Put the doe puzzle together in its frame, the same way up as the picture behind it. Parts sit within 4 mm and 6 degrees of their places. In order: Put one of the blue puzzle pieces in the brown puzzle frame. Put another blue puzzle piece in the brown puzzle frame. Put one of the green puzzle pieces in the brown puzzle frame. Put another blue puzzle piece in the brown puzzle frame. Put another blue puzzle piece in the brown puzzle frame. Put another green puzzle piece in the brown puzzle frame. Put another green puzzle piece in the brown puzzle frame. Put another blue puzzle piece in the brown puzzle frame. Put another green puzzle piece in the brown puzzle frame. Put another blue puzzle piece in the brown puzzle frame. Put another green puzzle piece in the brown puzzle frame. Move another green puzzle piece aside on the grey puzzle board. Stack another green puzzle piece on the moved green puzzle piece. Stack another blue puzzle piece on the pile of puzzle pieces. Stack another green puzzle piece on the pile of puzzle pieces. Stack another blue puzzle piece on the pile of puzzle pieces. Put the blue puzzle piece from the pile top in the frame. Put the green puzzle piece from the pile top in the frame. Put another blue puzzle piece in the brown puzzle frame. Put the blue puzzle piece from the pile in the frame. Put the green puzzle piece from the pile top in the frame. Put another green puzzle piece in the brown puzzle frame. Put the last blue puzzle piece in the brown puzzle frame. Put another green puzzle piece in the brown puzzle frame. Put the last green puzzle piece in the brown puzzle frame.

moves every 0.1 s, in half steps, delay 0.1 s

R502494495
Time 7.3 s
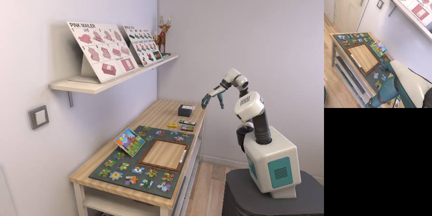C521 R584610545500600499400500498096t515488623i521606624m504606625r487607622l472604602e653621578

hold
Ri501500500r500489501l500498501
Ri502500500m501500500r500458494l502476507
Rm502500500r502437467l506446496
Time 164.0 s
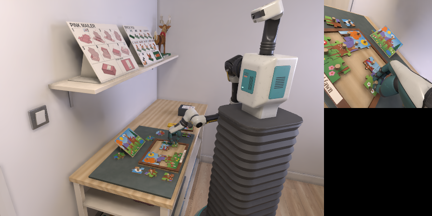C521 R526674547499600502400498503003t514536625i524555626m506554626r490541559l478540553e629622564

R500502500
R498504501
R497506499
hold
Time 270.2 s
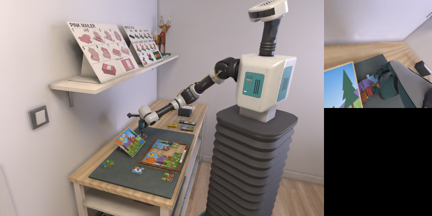C521 R469672579500600500482500598021t515529625i524565626m506565625r490540566l479539560e551599568

R502520495t500506500i500494500m500495500
R502514495t500506500i500494500m500495500
R502508499t500506500i500494500m500495500
Rt500506500i499494500m500495500
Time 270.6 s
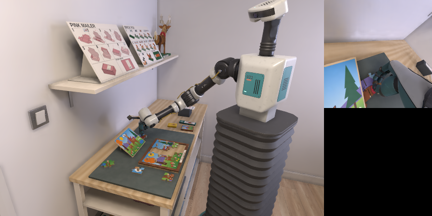C521 R469676579500600500482500598006t515536625i524557626m506558626r490540566l479539560e551602565

Rt500504499i499498499m500499499
Rt501508497i499498498m500498498r500500498l500500498
Rr500500497
R501498497i499497499l500500497
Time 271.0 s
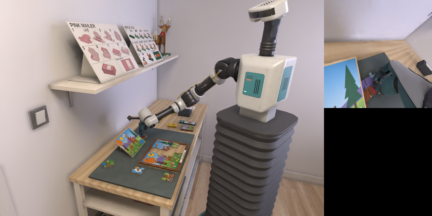C521 R469676579500600500482500598004t515538625i524556625m506558625r490540565l479539559e551602565

Rt500506498m500497499r500500497
Rt500505498r500500497l501500498
Rl500501498
R503496501
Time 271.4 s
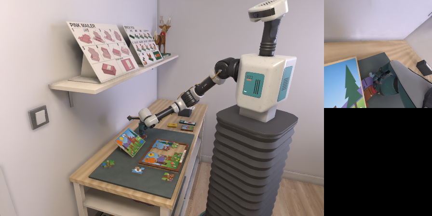C521 R469676579500600500482500598004t515538625i524556626m506558625r491540562l479539556e551602564

R506496511r499501498l500501498
R508496522
R513496534
R515496541
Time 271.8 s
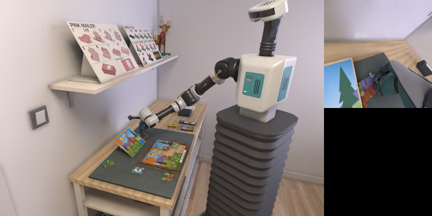C521 R470676582500600499482500598004t515537624i524555626m506557625r490541559l479540554e552601566

R516496543
R515496539
R512496532
R508496522
